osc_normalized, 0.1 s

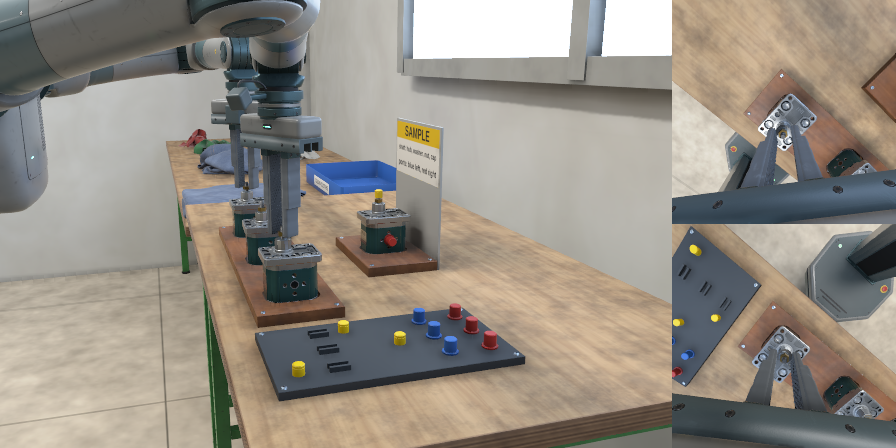R 486 -189 126, 0 0 -100, -51 86 0, 22. L 486 191 127, -1 0 -100, 77 -64 -1, 22. Base. Camera 310 -1114 368, 26 93 -25, 96 -27 -1

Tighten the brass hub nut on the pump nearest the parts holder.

[-0.001, 0.004, 0.003, 0.003, -0.006, 0.327, 0.66, 0.000, 0.000, 0.000, 0.003, -0.006, 0.318, 0.66, 0.000, 0.000, 0.000]
